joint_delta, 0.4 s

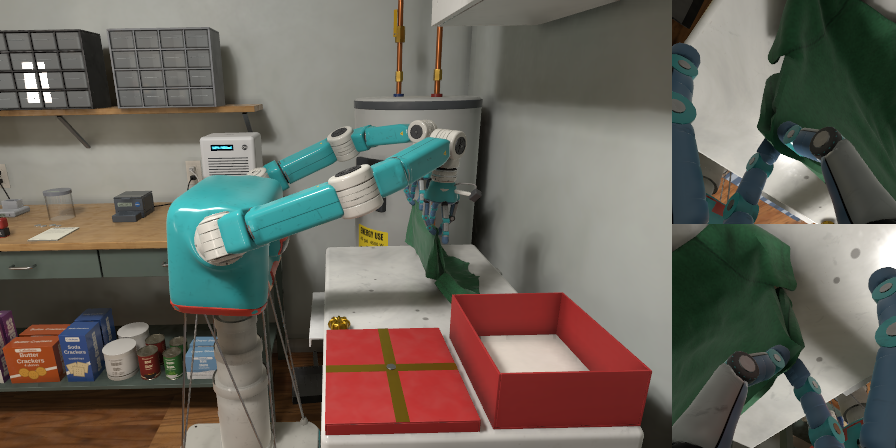R joints 111 37 -76 54 108 -105 -137, 563 -151 185, -6 0 -100, -100 0 6, 0, tips 0 -3 124, 75 0 122, 0 8 123, -76 0 122. L joints 117 36 -89 53 -62 100 43, 560 131 189, -5 -1 -100, 100 2 -5, 0, tips 0 3 123, 75 0 122, 0 -9 124, -75 0 122. Torso joints 326. Base. Camera 306 -1214 529, 0 96 -29, 100 -1 -2

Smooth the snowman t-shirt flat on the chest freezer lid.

R487475467452594427492500t500536462i500500501m500456444r500500500 L469472506455565591498500t500464463i501500499m500546443r500500500 B500500500
